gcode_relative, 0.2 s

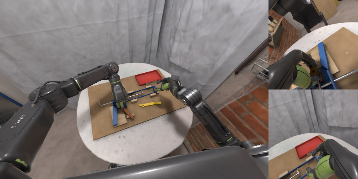R 467 -213 150, 42 62 -66, 82 -57 -1, 22, tips 15 21 124, 16 73 125, 7 44 74, -10 40 66, -21 39 60. L 434 30 64, 1 0 -100, 97 26 1, 21, tips 15 -29 124, 23 -65 125, 6 -65 125, -10 -40 61, -21 -40 55. Base. Head -9 52. Camera 97 -14 625, 61 -10 -79, -16 -99 0

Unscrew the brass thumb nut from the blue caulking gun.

T1 G91 G1 X0.1 Y0.3 Z0.0 A0.0 B0.0 C0.0 S22.3
T2 G91 G1 X-0.7 Y0.4 Z0.0 A0.0 B0.1 C23.5 S5.8
T2 M100 (ring) 0.1 0.0 -2.4
T2 M100 (little) -0.8 -0.7 -1.1
